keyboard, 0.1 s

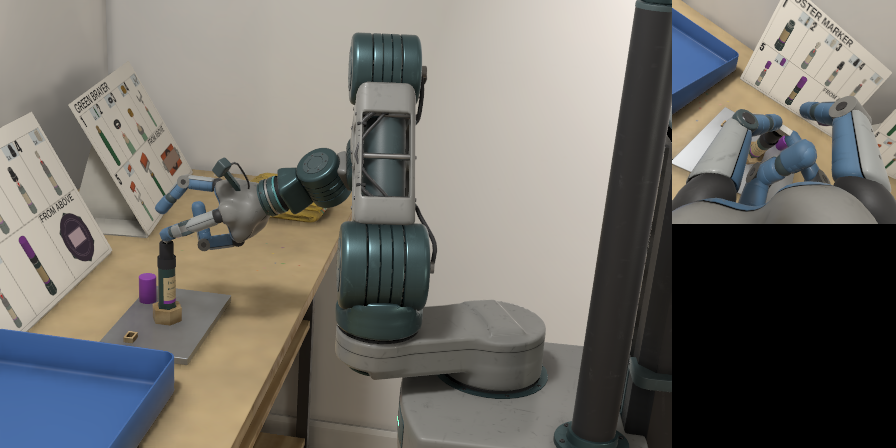R -228 593 1494, -90 42 11, 22 21 95, 12, tips 0 -16 158, 41 0 157, 0 15 156, 23 0 98. Base. Camera 761, 2 36 93, 100 -5 0

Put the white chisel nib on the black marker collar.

> a1 f1 s1 i1 l3 x12
